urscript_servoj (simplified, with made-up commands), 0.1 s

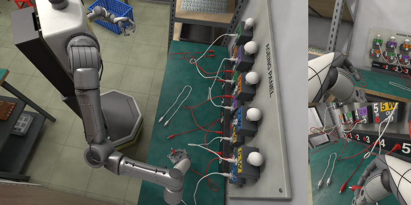R joints -20 48 41 83 103 -92 -21, 295 -631 889, -7 70 -71, 100 7 -3, 0, tips 18 39 123, 19 60 123, 7 49 68, -12 47 60. L joints -31 21 4 140 83 -48 -7, 359 186 940, 17 -84 -52, -90 8 -43, 11, tips 17 -32 122, 18 -70 124, 7 -47 80, -11 -44 71. Torso joints 796. Base. Camera 142 -787 1868, 15 42 -90, 92 -38 -2
right: servoj([-0.3503, 0.8360, 0.7166, 1.4405, 1.8009, -1.5981, -0.3708])
right: rq_move(255)
right: set_thumb([0.018, 0.039, 0.123])
right: set_index([0.019, 0.060, 0.123])
right: set_middle([0.007, 0.049, 0.068])
right: set_ring([-0.012, 0.047, 0.060])
left: servoj([-0.5391, 0.3622, 0.0707, 2.4381, 1.4465, -0.8453, -0.1265])
left: rq_move(228)
left: set_thumb([0.017, -0.032, 0.122])
left: set_index([0.018, -0.070, 0.124])
left: set_middle([0.007, -0.047, 0.080])
left: set_ring([-0.011, -0.044, 0.071])
set_torso([0.796])
set_base([0.000, 0.000, 0.0000])

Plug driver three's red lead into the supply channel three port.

right: servoj([-0.3853, 0.8640, 0.7792, 1.5373, 1.8489, -1.5753, -0.1753])
right: set_thumb([0.020, 0.054, 0.116])
right: set_index([0.022, 0.046, 0.116])
right: set_middle([0.007, 0.048, 0.068])
right: set_ring([-0.012, 0.047, 0.061])
left: set_thumb([0.016, -0.032, 0.122])
left: set_index([0.018, -0.070, 0.123])
set_base([0.000, 0.000, 0.0001])
